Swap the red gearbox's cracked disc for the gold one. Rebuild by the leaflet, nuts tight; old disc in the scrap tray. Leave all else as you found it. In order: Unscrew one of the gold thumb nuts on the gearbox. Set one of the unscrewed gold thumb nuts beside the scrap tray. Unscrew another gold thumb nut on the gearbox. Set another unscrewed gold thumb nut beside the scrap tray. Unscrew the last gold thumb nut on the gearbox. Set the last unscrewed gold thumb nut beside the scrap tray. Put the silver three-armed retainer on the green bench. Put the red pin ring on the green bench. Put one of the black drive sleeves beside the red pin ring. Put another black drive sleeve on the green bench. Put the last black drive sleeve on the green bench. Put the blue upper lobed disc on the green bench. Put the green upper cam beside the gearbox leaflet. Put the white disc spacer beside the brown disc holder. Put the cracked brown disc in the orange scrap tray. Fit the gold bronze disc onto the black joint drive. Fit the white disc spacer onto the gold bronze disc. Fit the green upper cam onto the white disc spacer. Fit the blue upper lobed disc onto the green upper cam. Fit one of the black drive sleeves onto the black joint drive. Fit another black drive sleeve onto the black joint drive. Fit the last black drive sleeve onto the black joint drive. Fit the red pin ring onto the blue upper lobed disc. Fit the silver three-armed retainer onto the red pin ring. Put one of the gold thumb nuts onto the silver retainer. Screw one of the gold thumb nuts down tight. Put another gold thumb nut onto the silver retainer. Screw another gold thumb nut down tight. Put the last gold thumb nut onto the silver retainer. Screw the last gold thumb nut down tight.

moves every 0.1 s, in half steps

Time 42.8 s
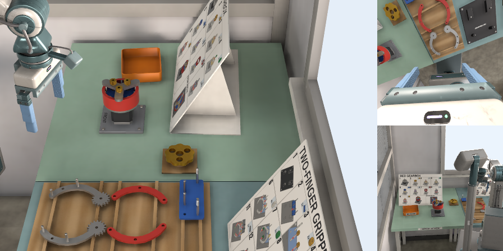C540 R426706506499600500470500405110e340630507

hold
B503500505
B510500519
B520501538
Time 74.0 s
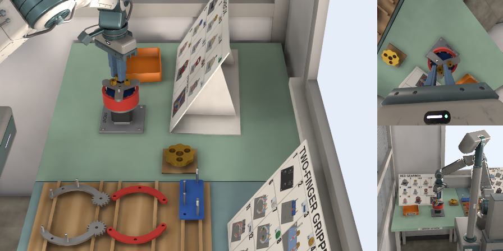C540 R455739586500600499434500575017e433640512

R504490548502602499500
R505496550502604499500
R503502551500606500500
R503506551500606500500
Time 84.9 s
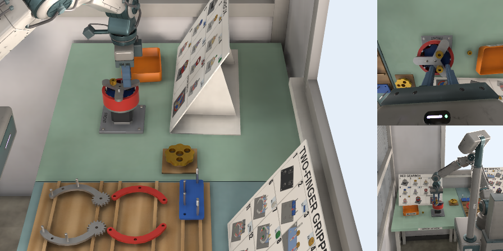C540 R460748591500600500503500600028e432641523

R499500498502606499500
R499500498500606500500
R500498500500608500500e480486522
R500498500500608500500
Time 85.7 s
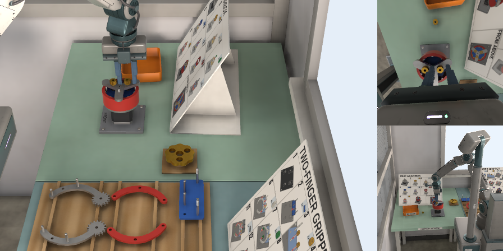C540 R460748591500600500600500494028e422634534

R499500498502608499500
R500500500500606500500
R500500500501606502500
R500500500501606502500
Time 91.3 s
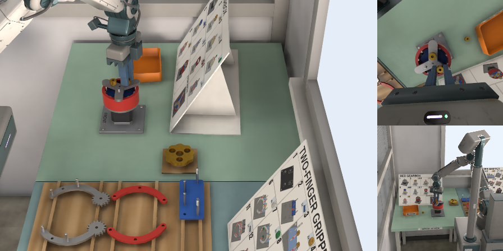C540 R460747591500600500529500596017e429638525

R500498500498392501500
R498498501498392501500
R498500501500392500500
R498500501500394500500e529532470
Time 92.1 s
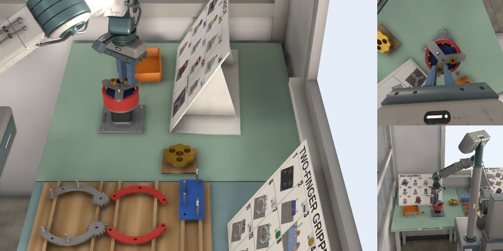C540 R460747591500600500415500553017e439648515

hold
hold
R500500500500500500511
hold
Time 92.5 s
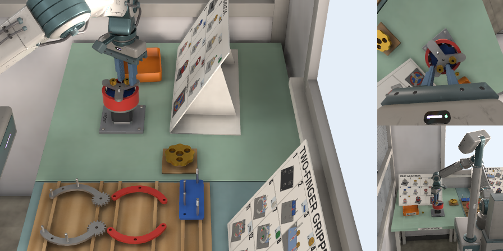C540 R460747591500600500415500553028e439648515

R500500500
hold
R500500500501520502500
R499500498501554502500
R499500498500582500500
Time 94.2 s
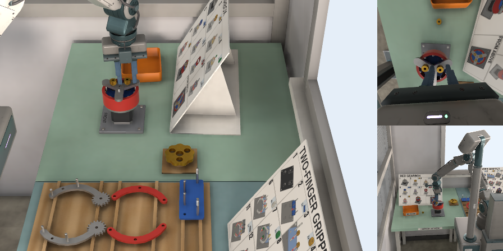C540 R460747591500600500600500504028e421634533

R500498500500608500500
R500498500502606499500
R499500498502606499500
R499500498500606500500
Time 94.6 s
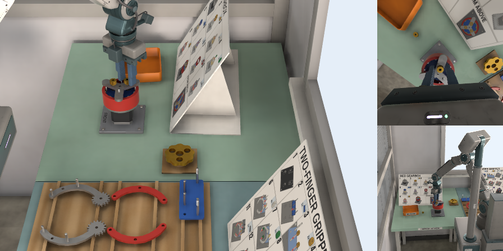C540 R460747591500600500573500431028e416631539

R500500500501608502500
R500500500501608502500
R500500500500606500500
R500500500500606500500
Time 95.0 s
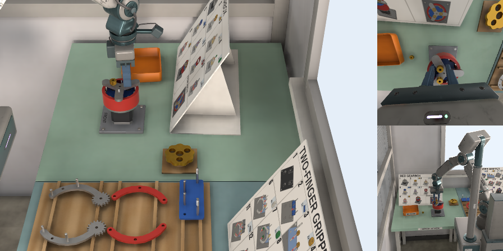C540 R460747590500600500501500400028e411631545

R500500500500608500500
R500500500500608500500
R498500501500606500500
R499500498502606499500e483500519
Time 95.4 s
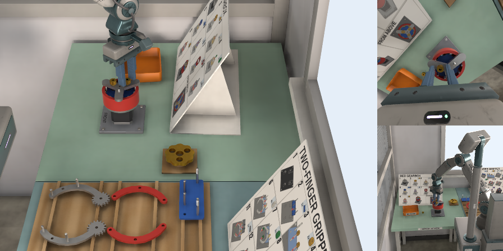C540 R460747591500600500429500429028e406631551

R499500498502606499500
R499500498501608502500
R500500500501608502500
R500500500500606500500
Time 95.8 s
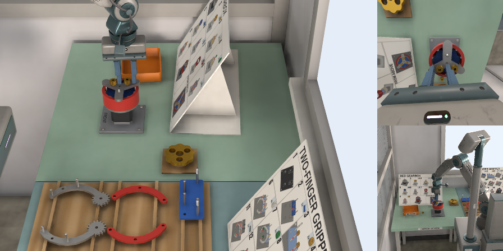C540 R460748590500600500400500502028e402631555

R500500500500606500500
R500500500500602500500
R500500500500594500500
R500500500500570500500e479508525
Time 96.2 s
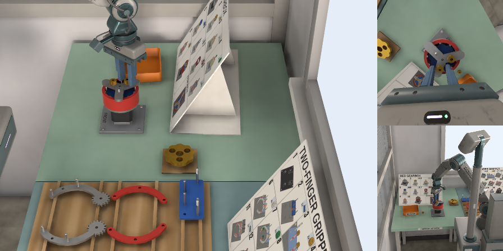C540 R460748590500600500428500569028e398633561

R500500500500532500500
R500500500500508500500
hold
hold
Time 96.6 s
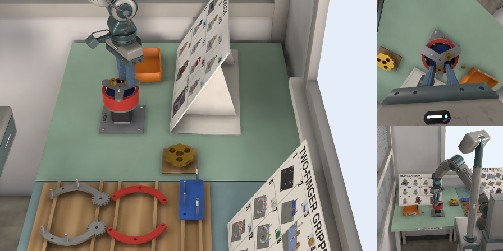C540 R460748590500600500440500580028e396634563

R500500500500498500482
hold
hold
hold
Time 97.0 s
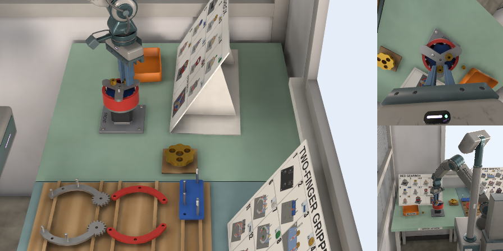C540 R460748590500600500439500579017e396634563

R498498501500480500500
R500498500500448500500
R500498500500418500500
R500498500500402500500
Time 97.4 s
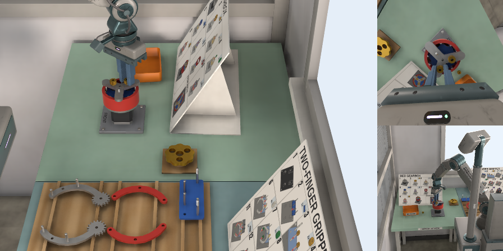C540 R460748590500600500416500554017e398633561

R498498501500394500500
R498498501499392498500
R498498501499392498500
R498498501500394500500
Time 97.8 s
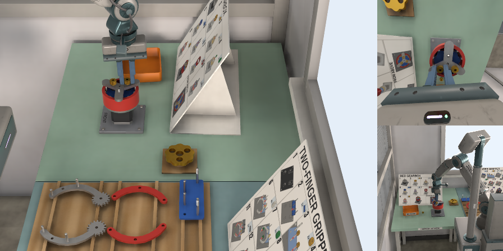C540 R460748590500600499403500478017e403631555

R498498501500394500500
R498498501500392500500
R498498501500392500500
R498498501500392500500
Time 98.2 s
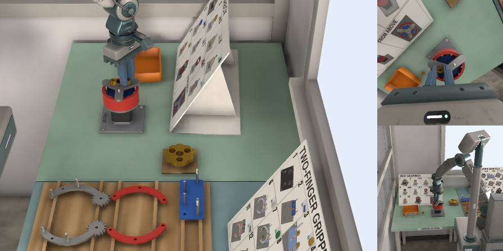C540 R460748590500600500448500415017e408631549

R498498501500392500500
R498498501500394500500
R498498501500394500500
R498498501498392501500
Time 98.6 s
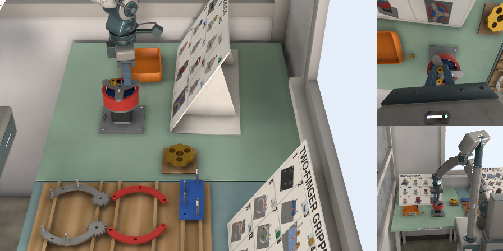C540 R460748590500600500525500403017e412631543

R498498501498392501500
R498498501500394500500
R498498501500394500500
R498498501499392498500
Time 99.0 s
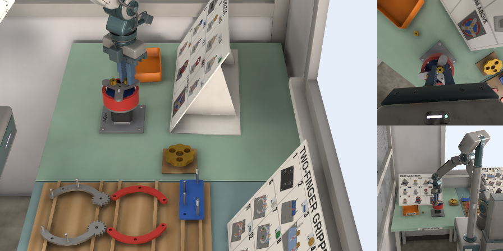C540 R460747591500600500587500450017e417632538

R498498501499392498500
R498498501500392500500
R500498500500392500500
R500498500500394500500
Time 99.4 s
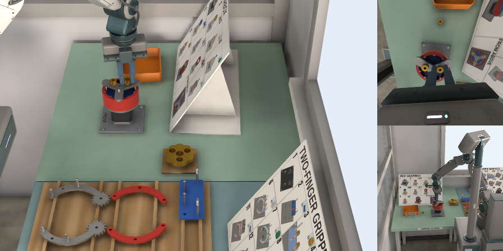C540 R460747591500600500596500528017e422634532

R500498500500394500500
R500498500500392500500
R500498500500392500500
R500498500500394500500
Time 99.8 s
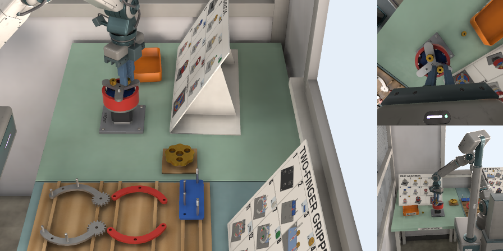C540 R460747591500600500547500588017e428637526

R500498500500394500500
R498498501499392498500
R498498501499392498500
R500500500498392501500
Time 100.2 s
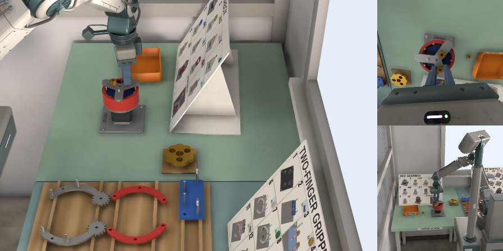C540 R460747591501600500470500595017e433641521

R500500500499398503500e530534472
R500500500501406502500
R498500501502432499500
R498502501500468500500
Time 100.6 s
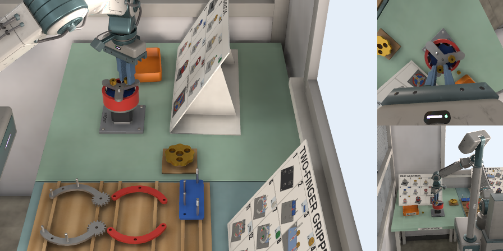C540 R460747591500600500418500557017e438647516

hold
hold
hold
R500498500
R500496500
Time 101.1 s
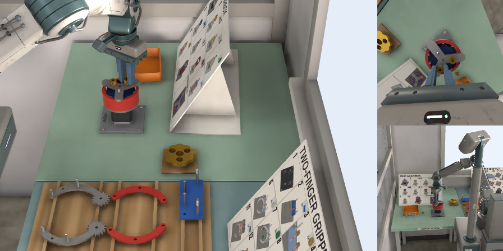C540 R460747591500600500416500554017e438647516

R500494500
R500492500
R500492500
R500492500
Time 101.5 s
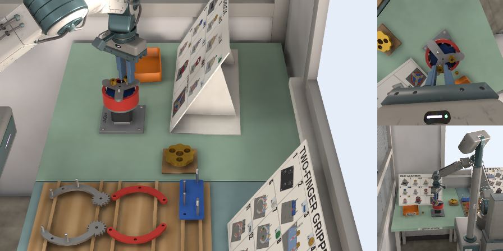C540 R460745591500600500416500554017e438647516

R500494500
hold
hold
hold
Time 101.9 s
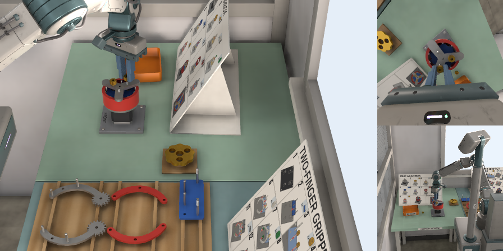C540 R460745591500600500416500554017e438647515

R500486500
R499472503502506499500
R502468512502542499500
R505472525500580500500
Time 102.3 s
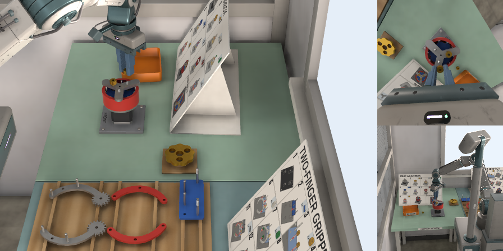C540 R460739593500600501429500570017e436644516

R507484537500598500500
R509496541500602500500
R511506542500604500500
R510512543502604499500
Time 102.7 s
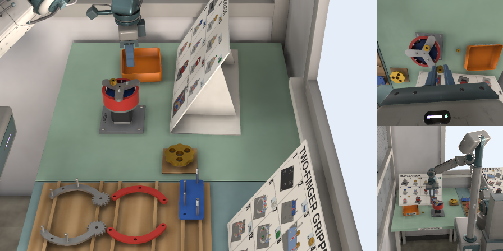C540 R462739601500600500497500600017e432642527

R508516539502604499500
R509520536500604500500
R509524536500604500500
R508528535502604499500
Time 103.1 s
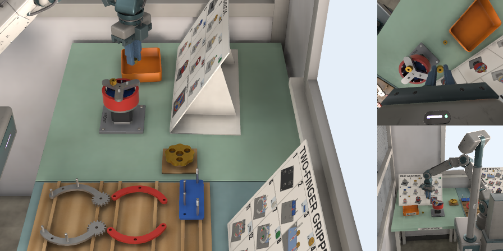C540 R464744610500600500568500573017e429643539

R506530531502606499500
R505532527500606500500e494518542
R507534526500604500500
R506536524502604499500
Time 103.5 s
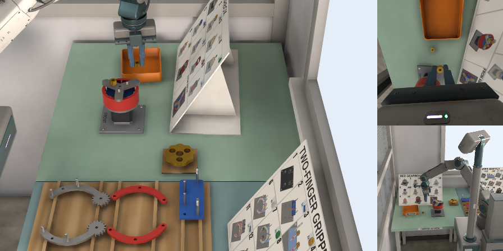C540 R465751615500600500600500504017e427647548

R503538521502604499500
R503540519503604501500
R504540516503604501500
R503540514500604500500
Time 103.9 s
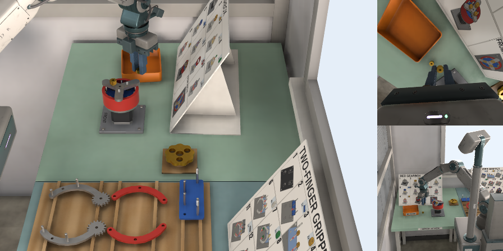C540 R466760619500600500574500433017e424651557

R501542511500604500500
R502542508502602499500
R503544505502592499500
R501546506501574502500
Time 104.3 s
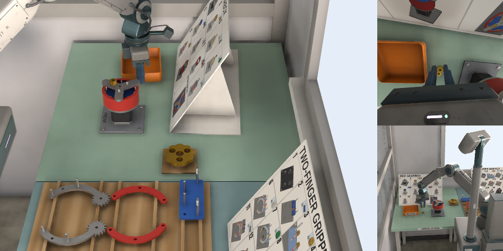C540 R466770621500600500512500401017e421657566

R501540502501542502500
R500530500
R499522498
R500516500
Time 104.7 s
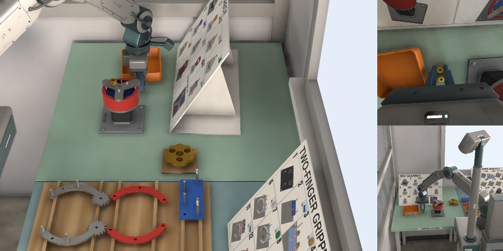C540 R466776621500600500501500400017e422661569

R500510500
R500502500500500500511
R500500500
hold
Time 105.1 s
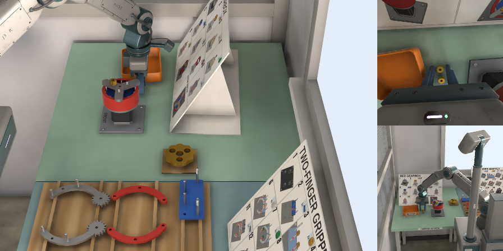C540 R466777621500600500500500400028e422662569

hold
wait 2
R500484500
R499468498500506500500
R498448496500530500500
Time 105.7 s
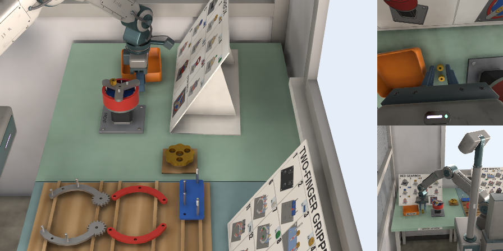C540 R466774621500600500499500400028e421660568

R497434495500558500500
R494424489500584500500
R490424482500600500500
R486426474500608500500
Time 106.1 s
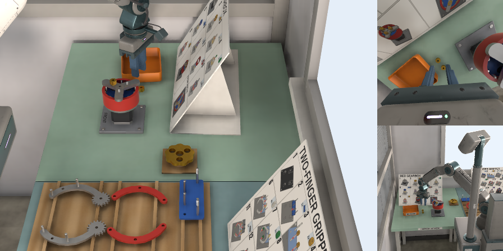C540 R465759619500600500445500417028e413650568

R482430467501610502500
R477436458501610502500
R473442451500610500500
R469452444500610500500
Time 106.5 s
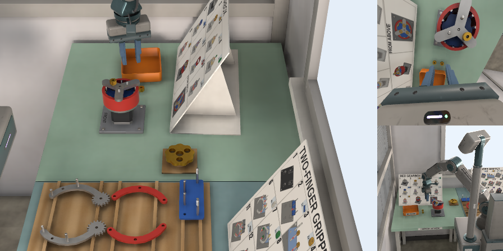C540 R461745610500600500401500483028e402638565

R466462439500608500500
R465476432501608502500
R465488432501606502500
R470510441500586500500
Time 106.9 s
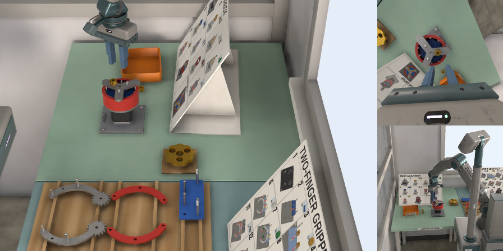C540 R453739596500600501420500560028e390629560

R478528455498558501500
R487536475498530501500e490510519
R495532491e496516523
R500526500
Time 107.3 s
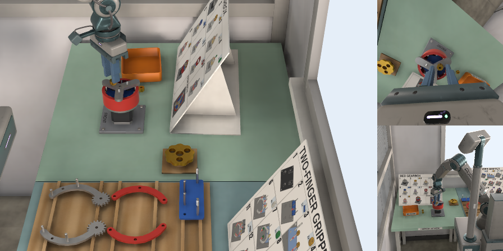C540 R450745590500600500439500579028e388630563

R502522499
hold
R498504501500500500482
hold
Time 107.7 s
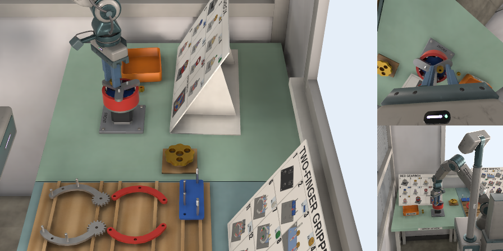C540 R450748590500600500439500579017e389631564

hold
hold
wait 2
R500500500500464500500
R500500500500428500500
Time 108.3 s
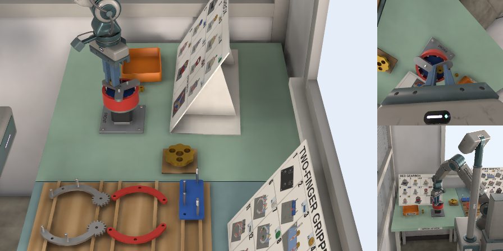C540 R450748590500600500426501568017e389631563

R500500500500406500500
R500500500500396500500
R498500501500392500500
R498500501500392500500
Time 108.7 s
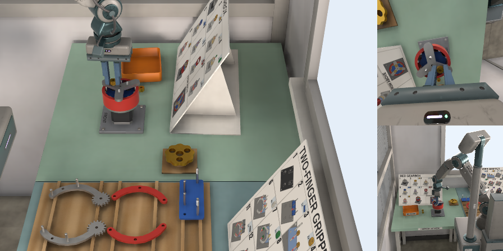C540 R450748590500600500400500498017e394629557

R498498501500394500500
R498498501499394498500
R498498501499392498500
R498498501498392501500
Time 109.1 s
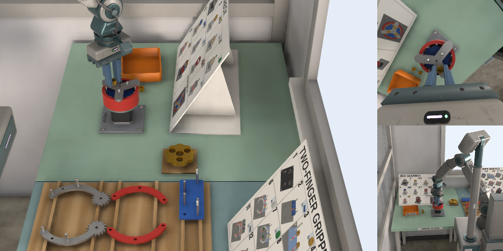C540 R451748590501600500432500427017e399628552

R498498501498392501500
R496498502500392500500
R496498500500394500500
R496498500500394500500
